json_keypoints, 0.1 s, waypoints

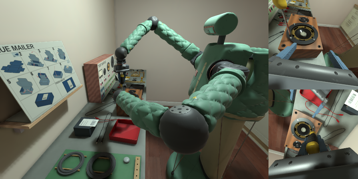R 724 23 1109, 0 -1 -100, 79 62 0, 29. L 639 104 984, -18 -83 -53, -98 21 0, 110. Base. Camera 495 952 1443, 13 -91 -40, -99 -14 1
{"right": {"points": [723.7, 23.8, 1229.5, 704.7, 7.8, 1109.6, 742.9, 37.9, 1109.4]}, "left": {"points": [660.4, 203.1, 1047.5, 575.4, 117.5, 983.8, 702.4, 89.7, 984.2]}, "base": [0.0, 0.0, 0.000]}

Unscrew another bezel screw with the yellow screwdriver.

{"right": {"points": [724.4, 24.6, 1222.1, 708.6, 12.1, 1102.3, 740.3, 34.8, 1102.0]}, "left": {"points": [660.3, 202.9, 1047.6, 575.3, 117.3, 983.8, 702.3, 89.6, 984.2]}, "base": [0.0, 0.0, 0.001]}
